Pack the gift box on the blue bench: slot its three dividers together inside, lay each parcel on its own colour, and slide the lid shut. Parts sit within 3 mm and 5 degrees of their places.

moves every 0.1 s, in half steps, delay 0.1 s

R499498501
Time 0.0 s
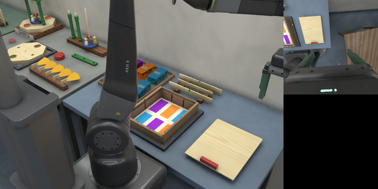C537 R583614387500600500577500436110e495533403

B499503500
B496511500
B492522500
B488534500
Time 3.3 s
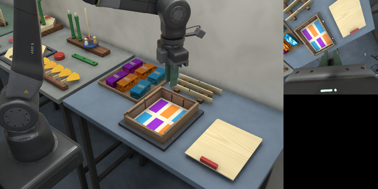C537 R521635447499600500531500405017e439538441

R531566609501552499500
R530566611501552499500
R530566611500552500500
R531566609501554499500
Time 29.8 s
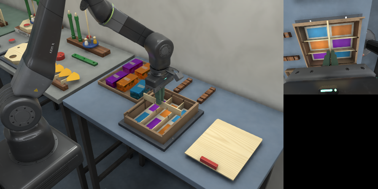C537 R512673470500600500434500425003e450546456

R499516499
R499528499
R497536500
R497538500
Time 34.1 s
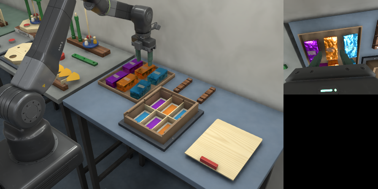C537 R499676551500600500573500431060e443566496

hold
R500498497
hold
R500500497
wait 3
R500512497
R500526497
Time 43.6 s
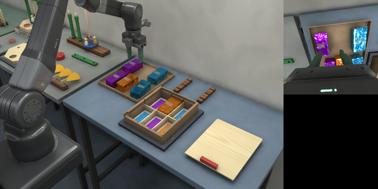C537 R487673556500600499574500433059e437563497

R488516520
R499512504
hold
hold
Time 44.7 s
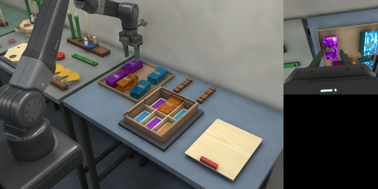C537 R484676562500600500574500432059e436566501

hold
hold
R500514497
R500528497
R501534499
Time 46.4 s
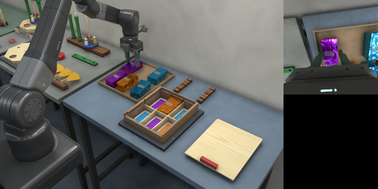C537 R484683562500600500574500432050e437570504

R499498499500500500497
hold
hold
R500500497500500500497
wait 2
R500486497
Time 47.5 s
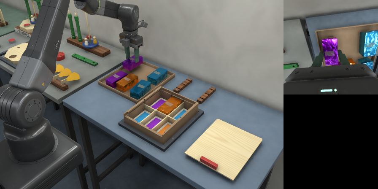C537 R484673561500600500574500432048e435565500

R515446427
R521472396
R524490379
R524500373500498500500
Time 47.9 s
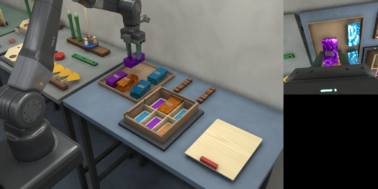C537 R488666541500600500574500432048e435554487

R526502374
R526502374
R524502373
R524500373
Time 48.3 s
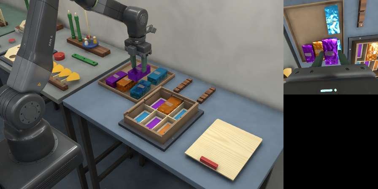C537 R493666518500600501574500433048e437548476

R526500374
R526502374500498500500
R524502373
R526500374
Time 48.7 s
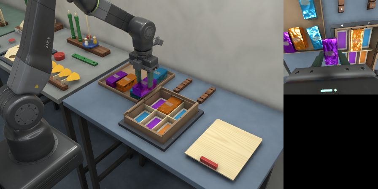C537 R499667488500600501575501434048e439543460

R524500379
R521502390
R518502407497498500500
R514500434
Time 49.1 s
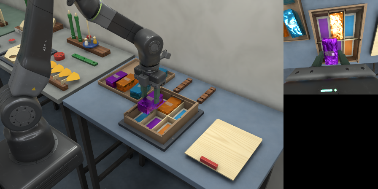C537 R504668464500600501575501434048e442541451

R509498458
R503498480
hold
hold
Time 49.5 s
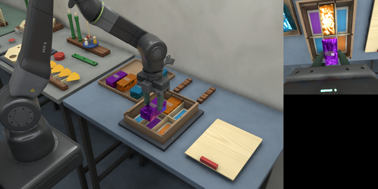C537 R505668458500600500575500434048e443541448

hold
R499498499
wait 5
R496500501
hold
hold
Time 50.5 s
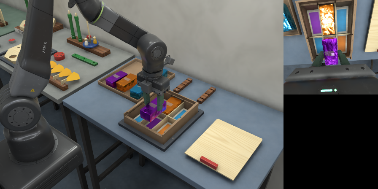C537 R505668458500600500575500434048e443541448

hold
R496506501
R494516503
R496524501
R497528500
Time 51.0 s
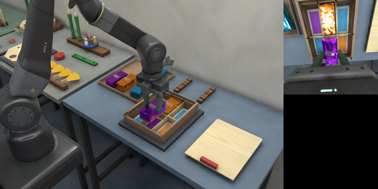C537 R505670459500600500575500434048e445542450

R496524496
R494520494
R494526497
R497532500
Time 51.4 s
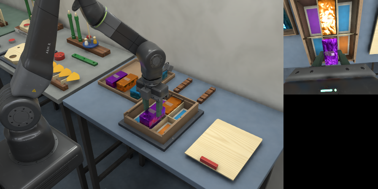C537 R504676458500600500575500434048e449545451

R499532501
R499528499500500500512
R499516499
hold
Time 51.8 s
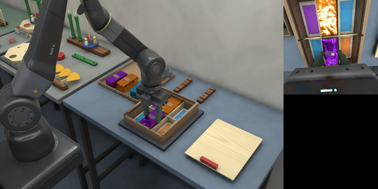C537 R504683458500600500575500434048e453547453

hold
hold
hold
R497484500
R497470503500502500540
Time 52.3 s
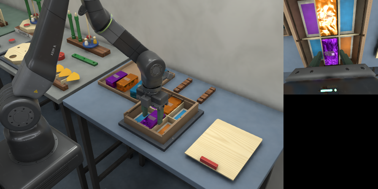C537 R504683458500600500575500434060e453547453

R493452515500510500540
R485444534501522499527
R474460565500542500500
R462486590500558500500
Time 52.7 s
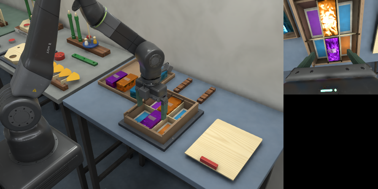C537 R502673463500600501567500426108e444543453

R459498604500566500500
R458500606500568500500
R459500607500570500500
R459500607501570501500
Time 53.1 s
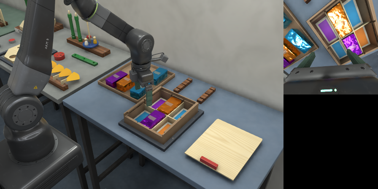C537 R494672485500600499525499403108e438543463

R459500607501570501500
R459500607503570500500
R459500604501568499500
R461500600500566500500
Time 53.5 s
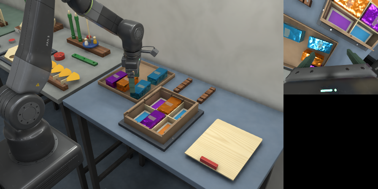C537 R486672509500600500473500404108e434546473

R465500587501558501500
R472504569503546500500
R484510541503530500500
R493518518501514501500
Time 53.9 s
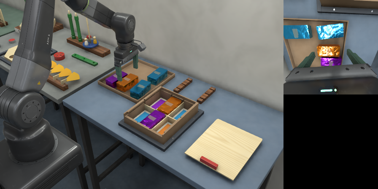C537 R479673526500600500439500421108e432549481

R497512506
R499504501
hold
hold
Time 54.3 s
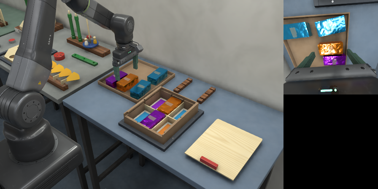C537 R479676527500600500436500423108e432550483

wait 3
R500498497
hold
R500498497
hold
hold
R499514499
R499528499500502500500
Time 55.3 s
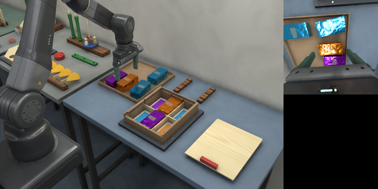C537 R479676527500600500436500423108e432550482

R499536499
R499530499
R499518499
hold
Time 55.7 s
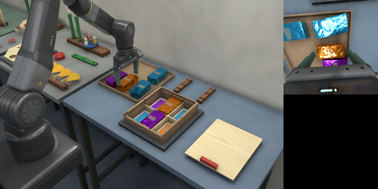C537 R479682527500600500436500424108e435553486

hold
R500498497501500499497
hold
hold
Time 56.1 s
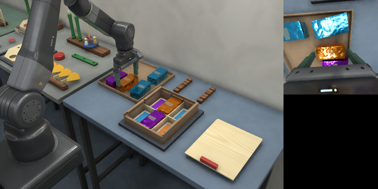C537 R479683527500600500436500424108e435554486

hold
hold
R499498499500500500497
hold
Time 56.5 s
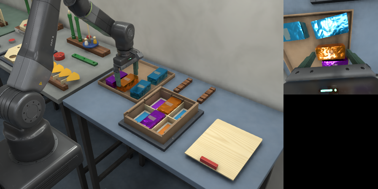C537 R479683527500600500436500424102e435554486

R499498499500500500497
hold
R499500499500500500497
hold
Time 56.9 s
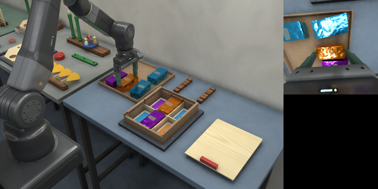C537 R479683527500600500436500424098e435554486

hold
R500500500500500500497
hold
hold
hold
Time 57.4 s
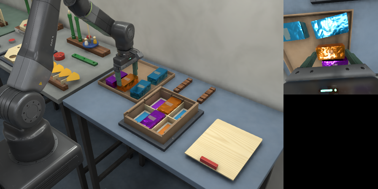C537 R479683527500600500436500424096e435554486

R499488499
R499472499
R500446497
R502428493
R515428469
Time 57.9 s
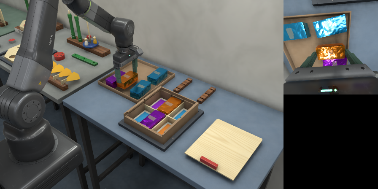C537 R479675527500600500436500424096e432549481

R528442440
R541468413
R549490396
R552500388499502499500
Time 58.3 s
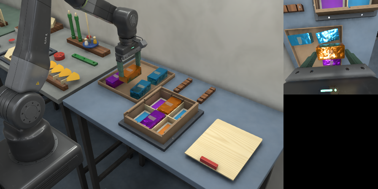C537 R484665516500600500436500424096e431544472

R552500388
R551500389
R551502389
R551502389
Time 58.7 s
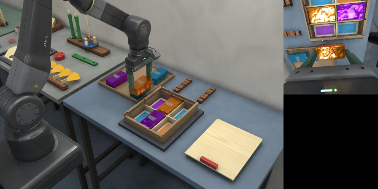C537 R497666489500600500435500424096e438542459

R551500389
R551500389500502500500
R551500392
R545502403
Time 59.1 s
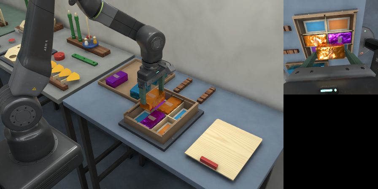C537 R507666469500600501434501424096e443542452

R536500420
R526500444
R516500465
R506500483
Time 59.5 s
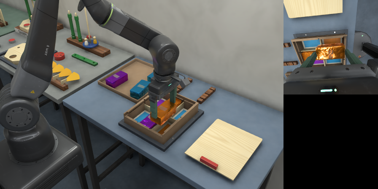C537 R515667450500600501434500425096e449544445

hold
hold
hold
hold
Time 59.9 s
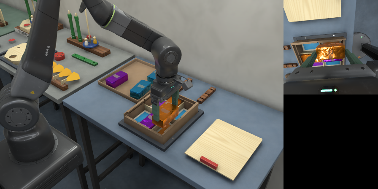C537 R516667449500600500434500425096e449544445

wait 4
R497496503
hold
R496498501
hold
hold
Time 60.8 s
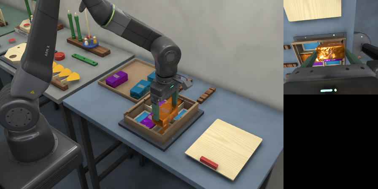C537 R516667449500600500434500425096e449544445

R497510500
R497522500
R497528500
R499528499
R497524494
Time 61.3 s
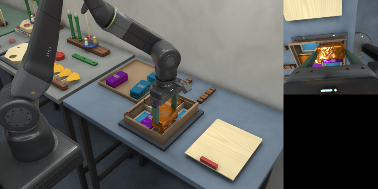C537 R516672449500600500434500425096e453546446

R497520491
R497520494
R497524500
R497524503
